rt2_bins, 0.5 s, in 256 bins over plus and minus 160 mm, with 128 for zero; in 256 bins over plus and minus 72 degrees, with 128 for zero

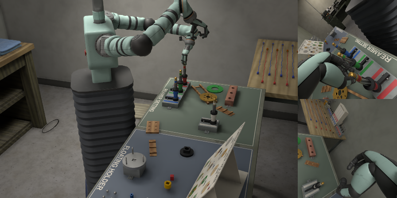R 456 -333 1392, 0 0 -100, 100 0 0, 14, tips 14 21 91, 14 58 92, 5 36 62. L 514 107 1081, 0 0 -100, 54 84 0, 5, tips 12 -31 104, 21 -50 105, 5 -47 105. Base. Camera -50 -1846 1952, 14 86 -49, 98 -18 -3

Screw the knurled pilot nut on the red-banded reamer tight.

0 129 127 128 128 128 128 209 128 128 128 128 128 128 128 128 128 128 127 128 128 128 169 255 127 137 131 130 121 131 128 126 129 128 128 128
